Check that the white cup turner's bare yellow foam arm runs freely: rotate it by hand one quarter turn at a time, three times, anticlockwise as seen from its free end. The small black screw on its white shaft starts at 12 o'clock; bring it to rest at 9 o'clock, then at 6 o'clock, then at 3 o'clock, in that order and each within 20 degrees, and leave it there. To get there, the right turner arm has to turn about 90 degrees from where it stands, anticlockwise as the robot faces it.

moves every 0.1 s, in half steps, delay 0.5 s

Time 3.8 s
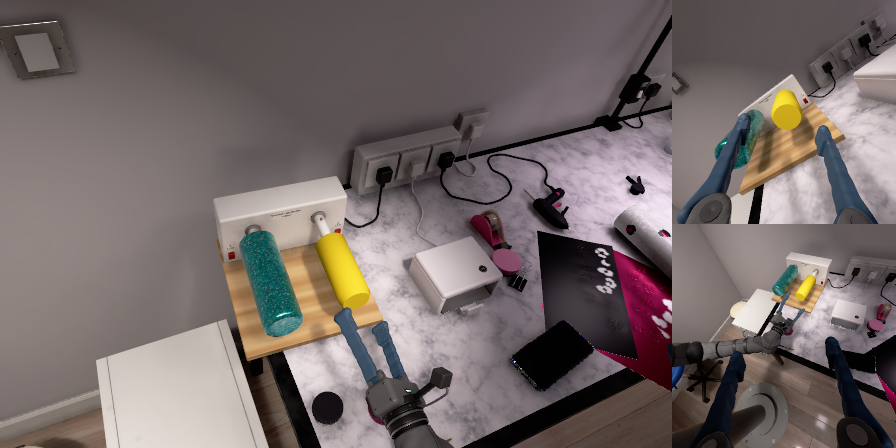C548 R592613296440569540556500583124e702611268 L527685362466500594566571524102e503678231

L472502576
L481500549
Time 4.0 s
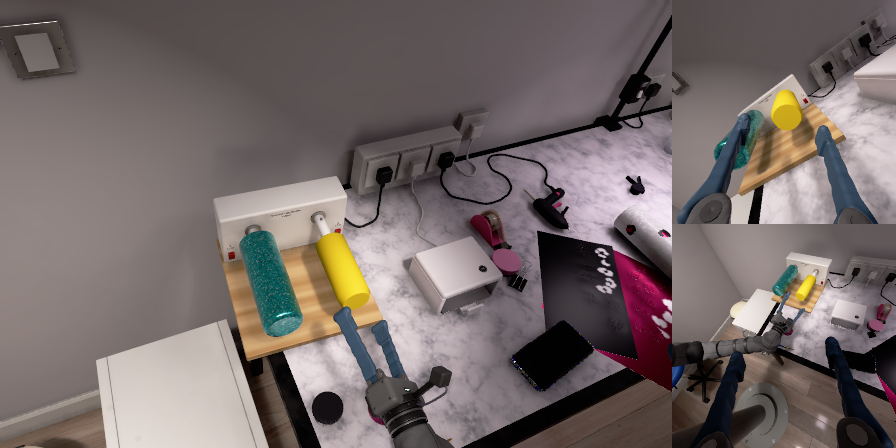C548 R592613296440569540556500583124e702611268 L526685364466500594566571524102e503677233

hold
hold
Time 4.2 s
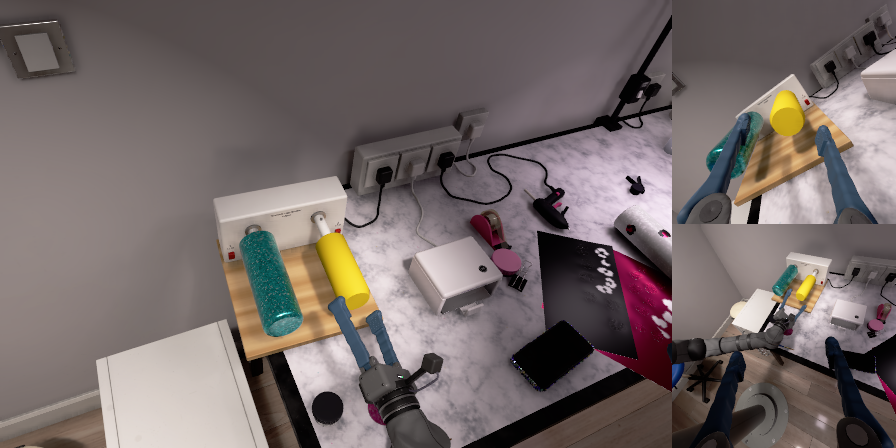C548 R592613296440570540556500583124e702611268 L523685372466500594566571525102e504674239

hold
hold
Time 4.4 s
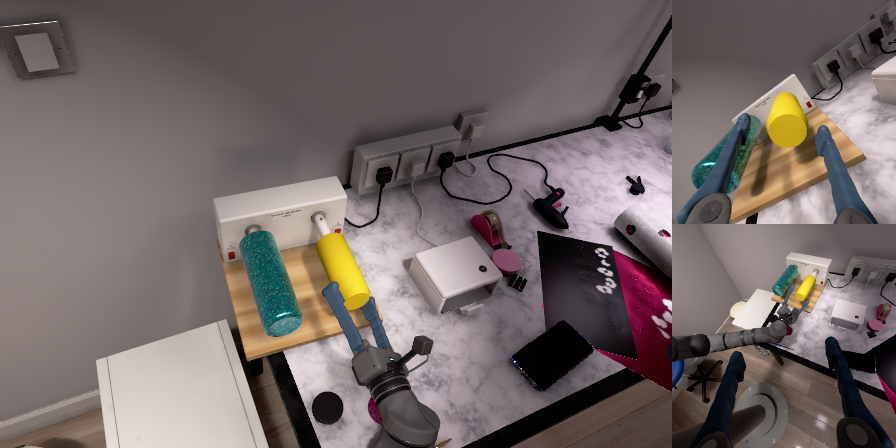C548 R592613296441570540556500583124e702611268 L520685378466499594566571525102e505671244

L500500500500500500460
L500500500500500500460
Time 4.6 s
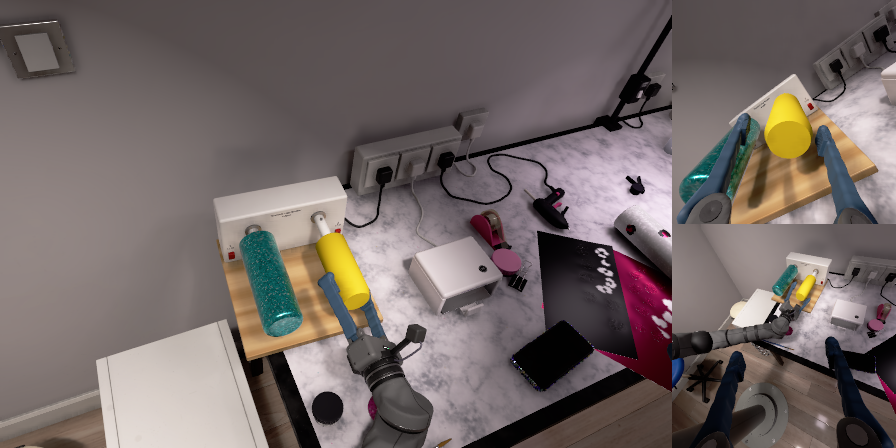C548 R592613296440570540556500583124e702611268 L519686381466500594566571524102e505670246

L500500500500500500460
hold
